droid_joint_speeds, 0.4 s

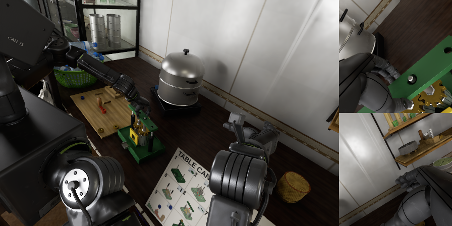R joints 136 124 -81 136 81 -67 92, 341 -441 495, 81 48 -33, 53 -84 10, 81, tips 13 -10 103, 18 89 104, 3 90 105, -11 90 102, -24 88 86. L joints 104 22 -111 104 64 -57 71, 526 -11 197, -3 3 -100, -92 38 4, 32, tips 13 -18 104, 21 -62 105, 7 -62 105, -9 -36 47, -19 -35 42. Torso joints 684. Base. Camera -58 -408 752, 74 32 -59, 49 -86 14

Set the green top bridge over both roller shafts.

[0.00, 0.00, 0.00, 0.00, 0.00, 0.00, 0.00, 0.00, 0.000, 0.000, 0.000, 0.000, 0.000, 0.000, 0.000, 0.000, 0.000, 0.000, 0.000, 0.000, 0.000, 0.000, 0.000, -0.03, -0.01, -0.01, -0.01, -0.04, 0.01, 0.02, 0.79, 0.000, 0.000, 0.000, 0.000, 0.000, 0.000, 0.000, 0.000, 0.000, 0.000, 0.000, 0.000, 0.000, 0.000, 0.000, 0.000, 0.000, 0.000, 0.000]
